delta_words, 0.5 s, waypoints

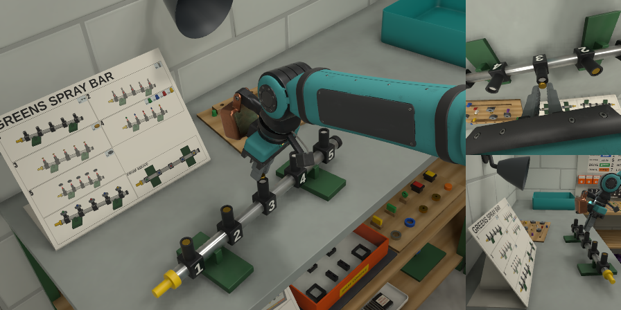R -13 649 781, -27 94 23, -65 0 -76, 15. Base. Camera 782, -6 61 79, 99 10 0

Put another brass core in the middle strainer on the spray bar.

R right 1 down 2 near 3 tipaway 0 close 2 B500500500
